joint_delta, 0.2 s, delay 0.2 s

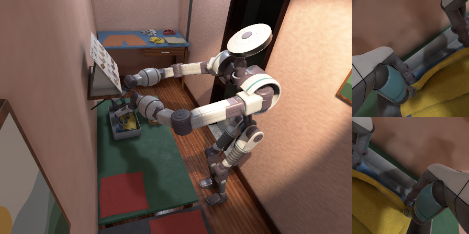R joints 68 52 -48 83 55 -55 16, 837 -402 65, 1 1 -100, 99 14 1, 0, tips 22 40 153, 29 59 153, 7 57 153. L joints 97 3 -95 71 41 -69 77, 821 -219 61, 1 0 -100, -100 4 -1, 0, tips 23 -46 152, 33 -64 155, 6 -66 154. Torso joints 496. Base. Camera 861 1038 1110, -27 -74 -62, -96 29 7

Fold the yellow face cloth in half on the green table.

R505496494492501503498500t503526491i500482492m500494497 L498498501491501505494500t502473489i496519491m500509495 B500500500
